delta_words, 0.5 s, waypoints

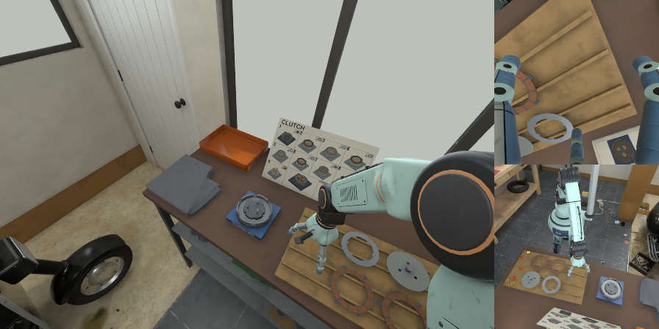R 221 673 314, -1 100 1, 2 -1 100, 142, tips 0 -83 147, 71 41 146, -71 41 147. Base. Camera 776, 0 70 72, 100 0 0

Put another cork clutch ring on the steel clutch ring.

R right 106 down 30 near 99 tipright 1t500500500i500500500m500500500 B500500500
